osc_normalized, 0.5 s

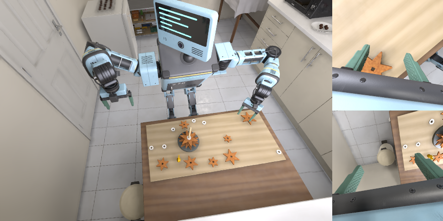R 392 -407 1152, 0 0 -100, 0 100 0, 110. L 390 356 838, 23 -31 -92, -79 -61 1, 74. Base. Camera 899 -219 1769, -57 4 -82, 14 99 -5

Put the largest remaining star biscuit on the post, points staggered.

[0.000, 0.000, 0.000, 0.000, 0.000, 0.000, -1.00, -0.240, 0.455, -0.112, 0.059, 0.043, 0.056, -0.34, 0.000, 0.000, 0.000]
